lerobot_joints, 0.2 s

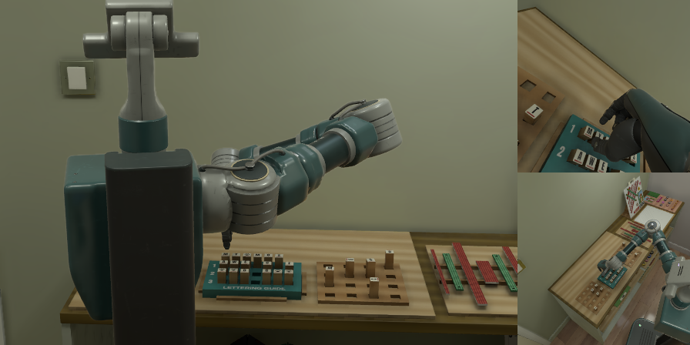R joints 107 55 -124 119 -131 65 -87, 529 -200 93, -1 -1 -100, 96 -26 -1, 12, tips 15 27 125, 15 66 126, 6 43 70, -10 40 64, -22 40 57. Torso joints 661. Base. Camera -1240 44 830, 94 -17 -31, -17 -98 0
{"j1.pos": 106.6, "j2.pos": 54.8, "j3.pos": -123.6, "j4.pos": 118.8, "j5.pos": -131.2, "j6.pos": 65.2, "j7.pos": -86.9, "grip.pos": 13, "thumb_x.pos": 15.3, "thumb_y.pos": 27.4, "thumb_z.pos": 124.6, "index_x.pos": 15.4, "index_y.pos": 65.9, "index_z.pos": 125.8, "middle_x.pos": 6.3, "middle_y.pos": 43.0, "middle_z.pos": 69.6, "ring_x.pos": -10.2, "ring_y.pos": 39.8, "ring_z.pos": 64.1, "little_x.pos": -22.0, "little_y.pos": 39.7, "little_z.pos": 57.3, "t1.pos": 660.7, "forward.pos": 0.0, "left.pos": 0.0, "turn_left.pos": 0.0}

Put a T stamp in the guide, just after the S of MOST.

{"j1.pos": 105.0, "j2.pos": 47.6, "j3.pos": -120.8, "j4.pos": 118.2, "j5.pos": -130.0, "j6.pos": 70.5, "j7.pos": -79.9, "grip.pos": 12, "thumb_x.pos": 14.6, "thumb_y.pos": 27.6, "thumb_z.pos": 124.6, "index_x.pos": 14.9, "index_y.pos": 64.9, "index_z.pos": 125.8, "middle_x.pos": 6.3, "middle_y.pos": 42.9, "middle_z.pos": 71.7, "ring_x.pos": -10.2, "ring_y.pos": 39.8, "ring_z.pos": 65.8, "little_x.pos": -21.2, "little_y.pos": 39.0, "little_z.pos": 58.1, "t1.pos": 660.9, "forward.pos": 0.0, "left.pos": 0.2, "turn_left.pos": 0.0}
